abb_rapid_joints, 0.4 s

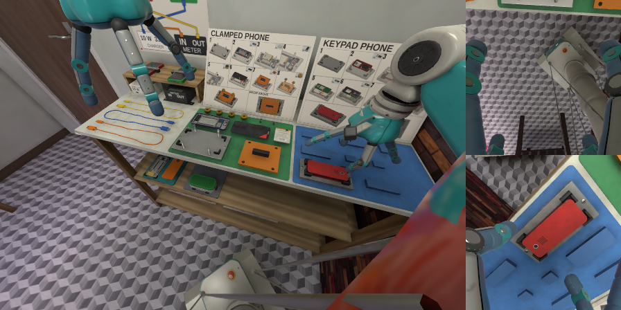R joints -19 9 17 130 17 -114 35, 204 -406 125, 0 0 -100, 67 -74 0, 70, tips 0 -42 123, 96 0 109, 0 41 123, -96 0 108. L joints 85 13 -74 80 -96 88 -8, 416 -47 302, 0 0 -100, 0 -100 0, 126, tips 0 73 123, 73 0 123, 0 -73 123, -73 0 123. Torso joints 680. Base. Camera 141 -40 417, 55 -33 -77, -52 -85 0
T_ROB_R: MoveAbsJ [-19.4,9.3,17.1,129.9,16.5,-113.8,35.0], vmax, fine, tool0;
T_ROB_R: g_MoveTo 69.5;
T_ROB_R: Set_thumb [0.0,-41.6,123.3];
T_ROB_R: Set_index [96.0,0.0,108.6];
T_ROB_R: Set_middle [0.0,41.3,123.2];
T_ROB_R: Set_ring [-96.4,0.0,108.4];
T_ROB_L: MoveAbsJ [84.8,13.0,-74.2,79.8,-95.8,87.8,-7.6], vmax, fine, tool0;
T_ROB_L: g_MoveTo 126.1;
T_ROB_L: Set_thumb [0.0,72.7,123.1];
T_ROB_L: Set_index [72.8,0.0,123.1];
T_ROB_L: Set_middle [0.0,-72.8,123.1];
T_ROB_L: Set_ring [-72.8,0.0,123.1];
Set_torso [679.7];
Set_base [0.0,0.0,0.0];

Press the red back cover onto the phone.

Stop;
